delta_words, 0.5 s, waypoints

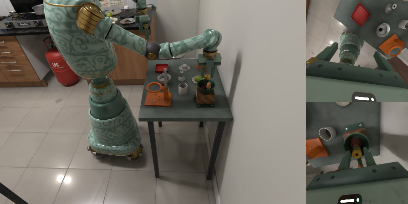R 246 614 866, 2 100 -1, 100 -2 -6, 38. L -94 489 1181, 0 100 0, 33 0 -94, 110. Base. Camera 1546, -5 67 74, 100 8 0

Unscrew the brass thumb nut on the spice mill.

R left 1 near 2 tipaway 1 cw 60 L right 0 tipaway 0 B500500500
